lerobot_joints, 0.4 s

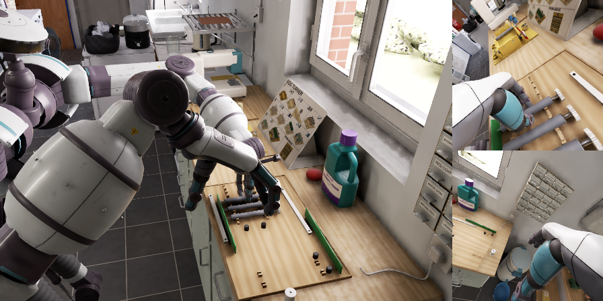R joints 97 72 -46 112 78 -94 34, 621 -423 479, 0 0 -100, 100 0 0, 119, tips 21 -14 152, 30 130 154, 6 130 155. L joints 104 30 -108 89 80 -94 162, 723 153 36, 5 -20 -98, 20 -96 21, 14, tips 21 -41 153, 29 -75 155, 6 -76 154. Torso joints 522. Base. Camera 587 -963 922, 4 85 -52, 100 -4 1
{"right_j1.pos": 97.5, "right_j2.pos": 72.5, "right_j3.pos": -45.9, "right_j4.pos": 111.6, "right_j5.pos": 78.2, "right_j6.pos": -93.9, "right_j7.pos": 33.7, "right_grip.pos": 100, "right_thumb_x.pos": 21.3, "right_thumb_y.pos": -13.5, "right_thumb_z.pos": 151.9, "right_index_x.pos": 29.9, "right_index_y.pos": 129.6, "right_index_z.pos": 153.6, "right_middle_x.pos": 5.8, "right_middle_y.pos": 130.3, "right_middle_z.pos": 154.5, "left_j1.pos": 104.4, "left_j2.pos": 30.1, "left_j3.pos": -108.1, "left_j4.pos": 88.6, "left_j5.pos": 80.3, "left_j6.pos": -94.3, "left_j7.pos": 162.1, "left_grip.pos": 12, "left_thumb_x.pos": 21.3, "left_thumb_y.pos": -41.4, "left_thumb_z.pos": 152.6, "left_index_x.pos": 29.3, "left_index_y.pos": -75.2, "left_index_z.pos": 154.7, "left_middle_x.pos": 6.1, "left_middle_y.pos": -76.1, "left_middle_z.pos": 154.2, "t1.pos": 522.2, "forward.pos": 0.0, "left.pos": 0.0, "turn_left.pos": 0.0}

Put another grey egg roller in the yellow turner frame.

{"right_j1.pos": 97.6, "right_j2.pos": 72.5, "right_j3.pos": -45.8, "right_j4.pos": 111.6, "right_j5.pos": 78.3, "right_j6.pos": -93.9, "right_j7.pos": 33.7, "right_grip.pos": 100, "right_thumb_x.pos": 21.3, "right_thumb_y.pos": -13.4, "right_thumb_z.pos": 152.0, "right_index_x.pos": 30.0, "right_index_y.pos": 129.5, "right_index_z.pos": 153.6, "right_middle_x.pos": 5.7, "right_middle_y.pos": 130.2, "right_middle_z.pos": 154.5, "left_j1.pos": 105.9, "left_j2.pos": 30.4, "left_j3.pos": -108.5, "left_j4.pos": 89.3, "left_j5.pos": 81.4, "left_j6.pos": -94.6, "left_j7.pos": 162.2, "left_grip.pos": 0, "left_thumb_x.pos": 23.2, "left_thumb_y.pos": -55.4, "left_thumb_z.pos": 148.2, "left_index_x.pos": 29.0, "left_index_y.pos": -63.8, "left_index_z.pos": 151.2, "left_middle_x.pos": 6.4, "left_middle_y.pos": -70.2, "left_middle_z.pos": 151.7, "t1.pos": 521.4, "forward.pos": 0.2, "left.pos": -0.1, "turn_left.pos": 0.0}
